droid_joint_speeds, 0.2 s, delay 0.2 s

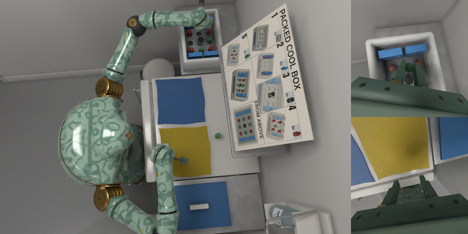R joints 141 31 -86 122 -92 113 -124, 377 -89 152, 0 0 -100, 0 -100 0, 50. L joints 142 63 -109 76 -151 122 33, 591 577 162, 17 48 -86, 94 -34 0, 20. Torso joints 153. Base. Camera 423 -138 1277, 1 21 -98, 100 -5 0

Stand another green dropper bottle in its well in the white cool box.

[0.00, -0.01, 0.00, 0.00, 0.00, 0.00, 0.00, 0.55, -0.18, 0.10, 0.05, 0.11, 0.03, -0.16, 0.18, 1.00, 0.000, 0.000, 0.000, 0.00]
